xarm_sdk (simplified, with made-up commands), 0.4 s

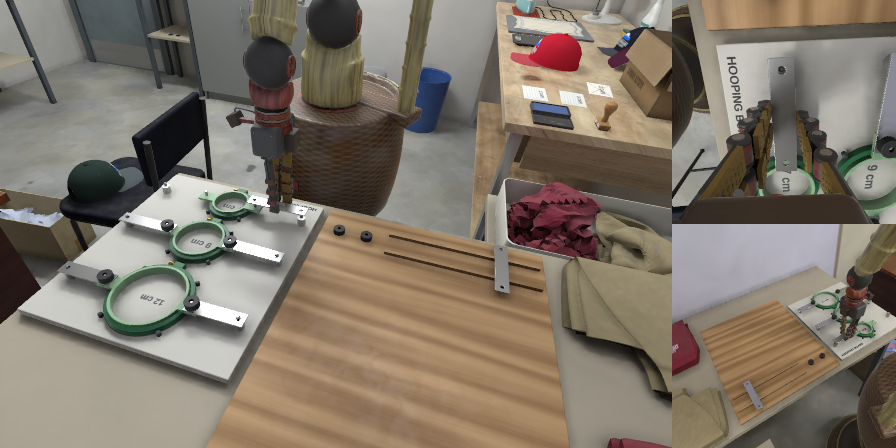R 371 130 69, 1 0 -100, 94 35 1, 25. Base. Camera 832 615 559, -62 -45 -64, -61 79 4
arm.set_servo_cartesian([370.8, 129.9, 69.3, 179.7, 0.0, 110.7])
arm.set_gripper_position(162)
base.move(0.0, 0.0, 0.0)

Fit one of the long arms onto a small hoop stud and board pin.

arm.set_servo_cartesian([371.0, 129.5, 65.9, 179.7, -0.1, 110.6])
arm.set_gripper_position(1)
base.move(0.1, 0.0, 0.0)
